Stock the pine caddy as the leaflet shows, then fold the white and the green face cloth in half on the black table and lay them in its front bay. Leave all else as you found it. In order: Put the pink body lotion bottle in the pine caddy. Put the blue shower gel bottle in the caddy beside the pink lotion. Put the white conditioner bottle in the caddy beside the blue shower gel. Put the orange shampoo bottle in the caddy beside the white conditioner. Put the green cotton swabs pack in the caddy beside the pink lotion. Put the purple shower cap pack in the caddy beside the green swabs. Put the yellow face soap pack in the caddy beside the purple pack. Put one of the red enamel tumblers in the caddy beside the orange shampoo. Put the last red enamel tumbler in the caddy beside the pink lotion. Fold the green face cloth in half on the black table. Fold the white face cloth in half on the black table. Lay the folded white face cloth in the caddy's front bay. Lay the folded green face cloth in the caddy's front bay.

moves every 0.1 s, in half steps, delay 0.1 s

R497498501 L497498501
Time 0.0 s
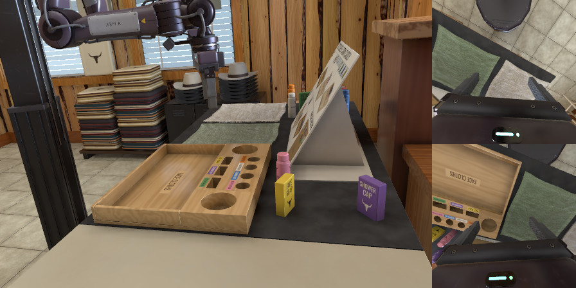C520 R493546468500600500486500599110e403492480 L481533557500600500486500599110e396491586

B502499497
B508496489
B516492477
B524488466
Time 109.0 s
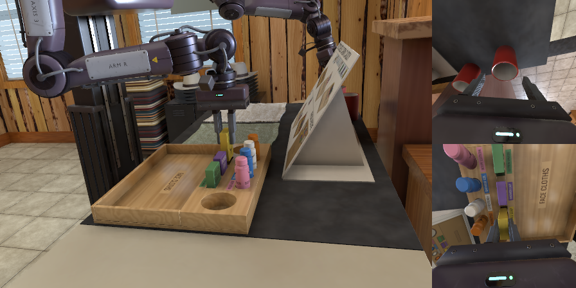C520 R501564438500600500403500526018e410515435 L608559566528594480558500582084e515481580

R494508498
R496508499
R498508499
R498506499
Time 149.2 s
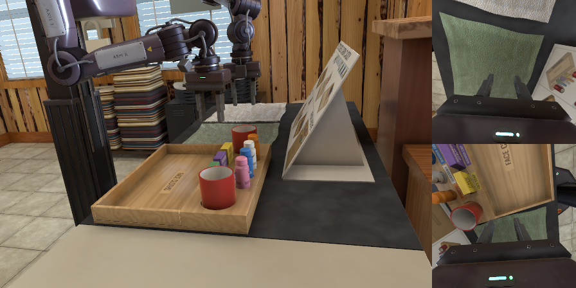C520 R497559469499600500409500542044e408515478 L521561517498600494598500480046e499468586

R587518530501472498500 L563526546505506498496
R583526518501478498500 L559524541505504498500
R578532503501486498500 L553522534505504498500
R565532493 L544522530505504498500
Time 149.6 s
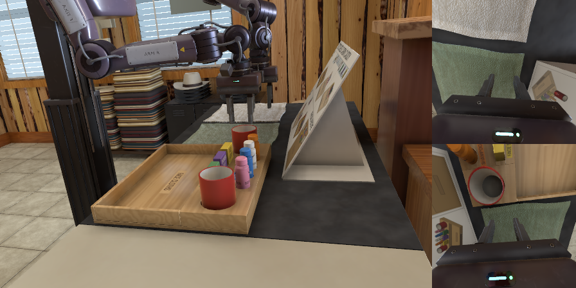C520 R517565473499600500404499526041e426511477 L535567526499600498597500476042e499468585

R549532489 L534522522
R528534489 L516526513503502499500
R511534494 L504528506
R503528497498500499500 L497522501
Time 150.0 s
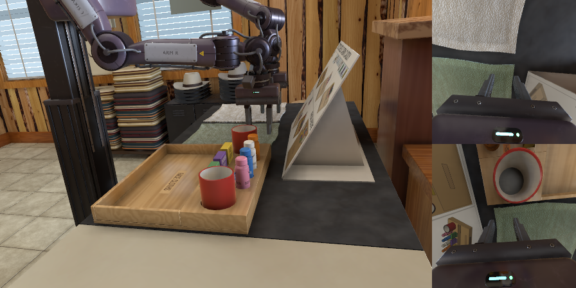C520 R524572472500600500403500526041e433508475 L540573529499600500597501474042e499469581

R499518497 L497514503
R498508499 L497506501
L497500501
hold
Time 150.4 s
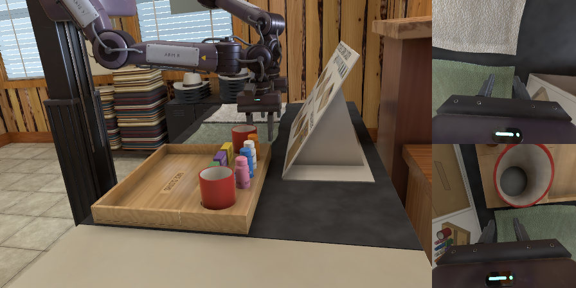C520 R525576471500600500403500526041e435507475 L540576529500600500597500474042e497471579

hold
L497498501
hold
R497502501 L496502500500500500497
R497510501 L496508500
R496514500500500500497 L497514501
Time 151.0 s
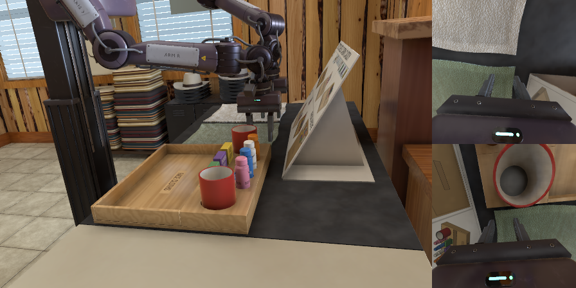C520 R525576472500600500403500526041e435507475 L540576529500600500597500474042e497471579

R496518500 L497518501
R496520500 L494520500500500500496
R495520502 L493520502
R495518502 L495518502
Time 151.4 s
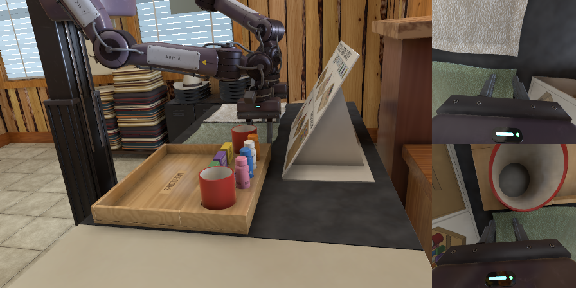C520 R524581472500600500403500526038e435507474 L540582529500600500597501474038e496474575

R496514500 L496514500
R497508501 L497508503
R497504501501500498497 L497502503498500499497
R498502499500500500509
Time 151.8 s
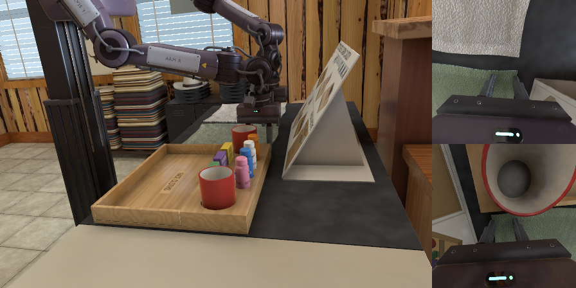C520 R524583472500600500403500526036e436506474 L540583529500600500597500474036e495475574

R498502499
hold
hold
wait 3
R497502501500500500493 L497502501503500499495
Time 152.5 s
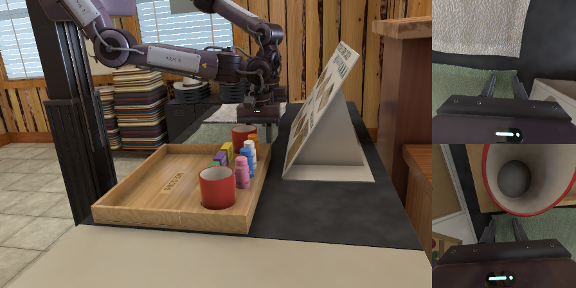C520 R524583472500600500403500526037e436506474 L539583529500600499597500474036e495475575

hold
L497502501500500500500
R498502499500500500504
hold
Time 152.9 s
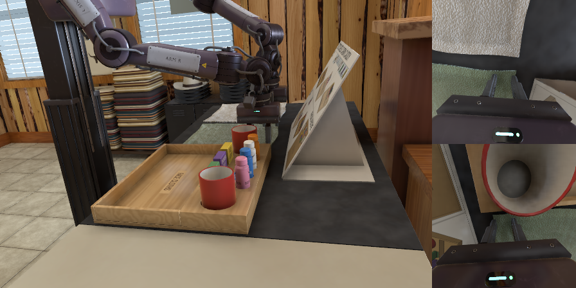C520 R524583472500600500403500526030e436506474 L540583529500600500597500474031e495475574

hold
R498502499501500498494 L497504503500500500492
hold
R498502499500500500500
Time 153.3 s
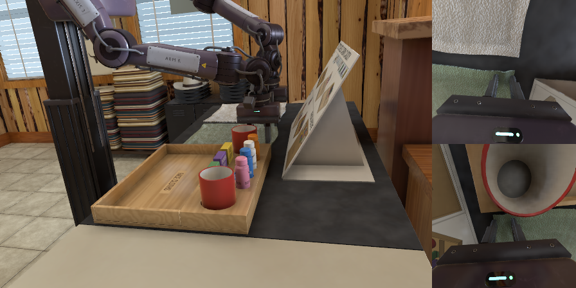C520 R524583472500600500403500526031e436506474 L540583529500600500597500474024e495475574

hold
hold
hold
hold
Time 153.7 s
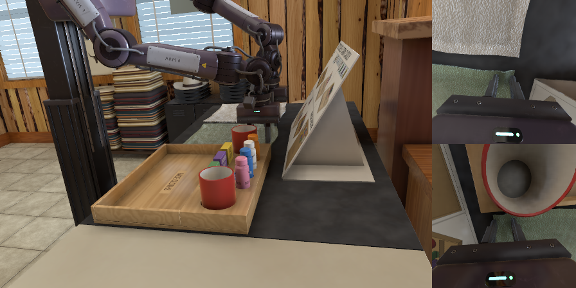C520 R524583472500600500403500526031e436506474 L540583529500600500597500474024e495475574

hold
R497502501500500500493 L497502503500500500494
hold
hold
